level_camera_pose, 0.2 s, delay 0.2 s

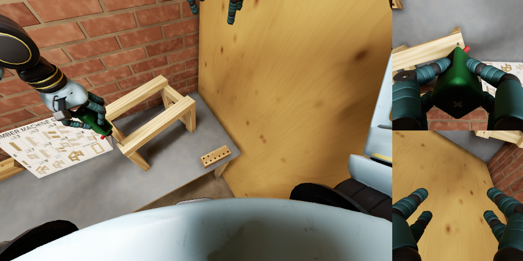R 45 121 404, 23 90 38, -85 -1 53, 78, tips 19 -47 131, 19 47 131, -19 47 131, -19 -47 131. L -310 336 240, 0 100 1, -89 1 -45, 17, tips 19 17 129, 19 -17 129, -19 -17 129, -19 17 129. Base. Camera 1596, 0 86 51, 100 0 0
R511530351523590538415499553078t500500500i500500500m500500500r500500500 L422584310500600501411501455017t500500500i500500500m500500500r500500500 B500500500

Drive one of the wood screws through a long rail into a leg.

R511530351523590538415499553077 L422584310500600501411501455002t498466480i502549453m502549450r502451450
